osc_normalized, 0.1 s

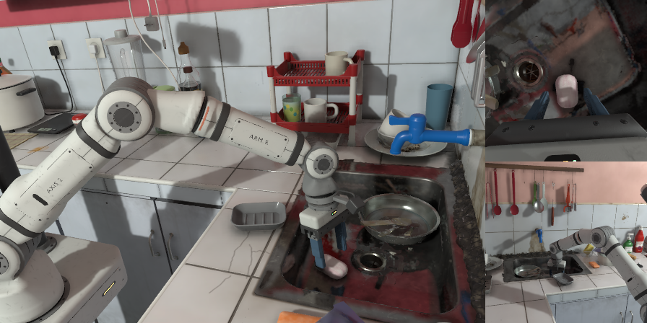R 677 275 48, 14 -7 -99, -46 -89 0, 65. Camera 791 -393 622, -37 82 -45, 93 36 -10

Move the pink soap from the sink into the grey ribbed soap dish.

[0.006, -0.002, -0.038, 0.000, 0.000, 0.000, -0.19]
